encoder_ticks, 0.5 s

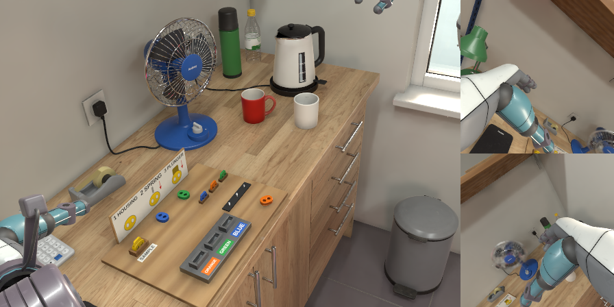R joints 33 55 56 120 66 -93 77, 514 -635 460, 74 51 -44, 55 -83 -3, 112, tips 21 -14 152, 27 129 154, 6 108 152. L joints 75 34 -5 104 60 -76 73, 815 241 455, 31 -87 -37, -94 -34 1, 119, tips 21 13 152, 30 -130 154, 6 -130 154. Torso joints 478. Camera 357 549 873, 35 -72 -60, -92 -38 -8
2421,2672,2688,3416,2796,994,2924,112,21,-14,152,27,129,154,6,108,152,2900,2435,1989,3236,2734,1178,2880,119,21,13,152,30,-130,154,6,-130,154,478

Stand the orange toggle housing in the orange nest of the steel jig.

2421,2673,2688,3416,2797,994,2924,86,21,-14,152,22,130,153,9,54,95,2901,2436,1989,3236,2734,1178,2880,119,21,13,152,30,-130,154,6,-130,154,478
